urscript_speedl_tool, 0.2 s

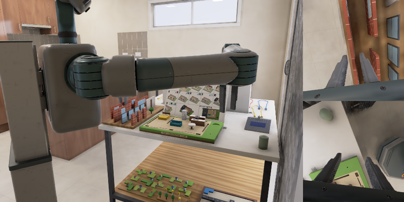R 350 300 1009, 0 100 -1, -84 0 -55, 66. L -208 406 1541, 0 100 0, 89 -1 -45, 32. Base. Camera 478, 0 25 97, 100 2 0

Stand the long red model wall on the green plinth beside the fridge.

speedl(in_tool([0.000, 0.000, 0.000, 0.00, 0.00, 0.00]), a=5) # right
rq_move(124) # right
speedl(in_tool([-0.002, 0.002, 0.011, 0.00, 0.00, 0.00]), a=5) # left
rq_move(191) # left
set_base([0.000, 0.000, 0.00])
